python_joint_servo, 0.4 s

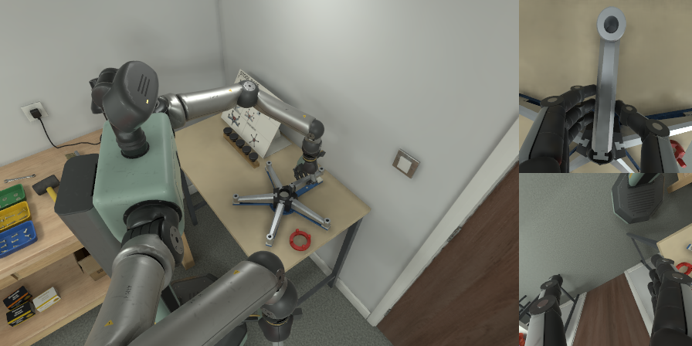R joints 16 122 -12 140 -69 23 53, 307 -412 327, 0 0 -100, 10 100 0, 126, tips 0 -75 145, 23 74 147, 0 74 147, -23 74 147. L joints 86 23 -112 62 -69 5 -118, 636 233 85, 1 6 -100, 37 -93 -5, 22, tips 0 19 144, 23 -20 146, 0 -20 146, -23 -20 146. Torso joints 879. Base. Camera 226 -628 1165, 15 65 -74, 97 -23 -1
right.servo_j([0.272, 2.129, -0.211, 2.448, -1.196, 0.408, 0.918])
right.gripper.move(0.126)
right.move_thumb(0.000, -0.075, 0.145)
right.move_index(0.023, 0.074, 0.147)
right.move_middle(0.000, 0.074, 0.147)
right.move_ring(-0.023, 0.074, 0.147)
left.servo_j([1.500, 0.407, -1.949, 1.078, -1.206, 0.081, -2.055])
left.gripper.move(0.022)
left.move_thumb(0.000, 0.019, 0.144)
left.move_index(0.023, -0.020, 0.146)
left.move_middle(0.000, -0.020, 0.146)
left.move_ring(-0.023, -0.020, 0.146)
torso.move(0.879)
base.move(0.000, 0.000, 0.000)

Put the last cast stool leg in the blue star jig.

right.servo_j([0.271, 2.128, -0.211, 2.448, -1.196, 0.408, 0.917])
left.servo_j([1.481, 0.400, -1.953, 1.052, -1.189, 0.087, -2.069])
left.gripper.move(0.007)
left.move_thumb(0.000, -0.008, 0.131)
left.move_index(0.023, -0.004, 0.140)
left.move_middle(0.000, -0.002, 0.139)
left.move_ring(-0.023, -0.003, 0.139)
